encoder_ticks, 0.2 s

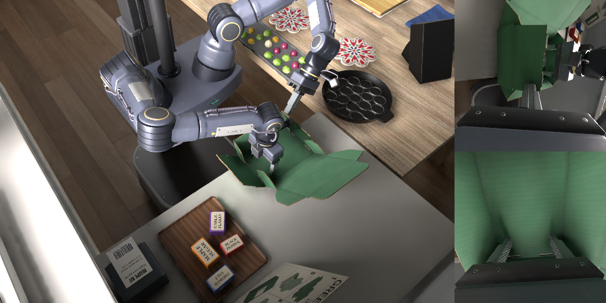R joints 5 73 55 83 -74 78 -20, 489 29 15, 0 0 -100, 100 0 0, 79. L joints 69 54 82 111 -41 55 26, 431 176 115, 12 -66 -74, -3 -75 66, 0. Torso joints 430. Base. Camera 957 -467 1034, -46 34 -82, 61 79 -1
2100,2881,2674,2997,1207,2931,1817,79,2834,2667,2977,3308,1581,2672,2340,0,430,0,0,2048

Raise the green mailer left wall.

2103,2892,2667,2998,1202,2925,1803,80,2889,2668,3008,3274,1596,2732,2289,0,429,0,0,2048
